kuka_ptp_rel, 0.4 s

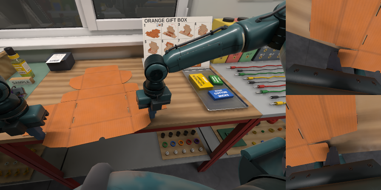R joints 115 38 -122 119 101 -67 77, 385 -146 827, 0 0 -100, -6 -100 0, 0. L joints 100 58 -105 115 92 -83 53, 411 247 830, 0 1 -100, -6 -100 -1, 0. Torso joints 276. Base. Camera 109 -24 1210, 70 -21 -68, -29 -96 0

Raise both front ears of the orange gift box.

R: PTP_REL {A1 0.83, A2 -3.57, A3 3.13, A4 -2.01, A5 3.43, A6 -1.95, A7 1.20}
R: GRIP(0.4)
L: PTP_REL {A1 1.43, A2 -3.28, A3 1.99, A4 0.01, A5 2.52, A6 -2.07, A7 3.13}
L: GRIP(0.3)
